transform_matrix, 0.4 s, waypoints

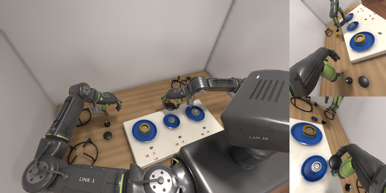R 412 -51 146, 0 0 -100, 70 71 0, 53, tips 15 13 124, 24 81 125, 6 81 125, -10 43 56, -22 42 51. L 465 273 177, 0 0 -100, -24 97 0, 47, tips 15 -16 124, 23 -78 126, 6 -78 125, -10 -40 66, -21 -39 60. Base. Camera -8 299 799, 61 -27 -74, -37 -93 3
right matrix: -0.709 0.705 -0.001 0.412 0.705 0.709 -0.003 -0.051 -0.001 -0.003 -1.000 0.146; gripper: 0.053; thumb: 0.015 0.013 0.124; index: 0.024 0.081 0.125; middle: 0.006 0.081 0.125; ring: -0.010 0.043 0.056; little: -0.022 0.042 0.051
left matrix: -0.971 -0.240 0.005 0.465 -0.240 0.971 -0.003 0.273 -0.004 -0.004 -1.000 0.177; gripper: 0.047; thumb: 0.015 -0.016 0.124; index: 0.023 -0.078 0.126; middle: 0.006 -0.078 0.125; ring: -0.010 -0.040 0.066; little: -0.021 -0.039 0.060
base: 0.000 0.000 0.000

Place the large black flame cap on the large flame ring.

right matrix: -0.709 0.705 -0.001 0.366 0.705 0.709 -0.001 0.091 0.000 -0.002 -1.000 0.143; gripper: 0.039; thumb: 0.015 0.027 0.123; index: 0.023 0.074 0.124; middle: 0.006 0.074 0.124; ring: -0.010 0.044 0.055; little: -0.021 0.042 0.051
left matrix: -0.969 -0.247 0.003 0.471 -0.247 0.969 -0.005 0.292 -0.002 -0.006 -1.000 0.176; gripper: 0.048; thumb: 0.015 -0.015 0.124
